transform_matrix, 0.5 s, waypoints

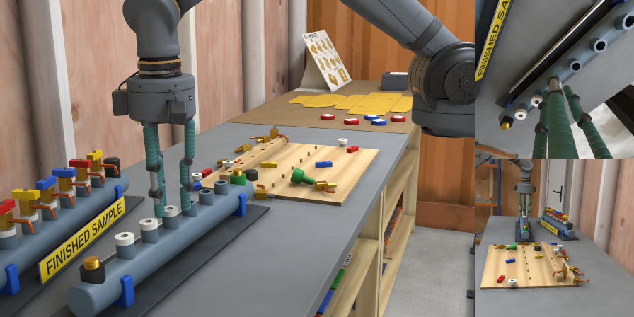R 611 157 103, 0 -1 -100, -4 -100 1, 37. Base. Camera 178 859 397, 39 -88 -27, -92 -40 -2
matrix: 0.999 -0.045 -0.004 0.611 -0.045 -0.999 -0.006 0.157 -0.004 0.006 -1.000 0.103; gripper: 0.037
base: 0.000 0.000 0.000

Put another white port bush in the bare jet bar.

matrix: 0.999 -0.045 -0.005 0.607 -0.045 -0.999 -0.007 0.135 -0.005 0.007 -1.000 0.123; gripper: 0.045
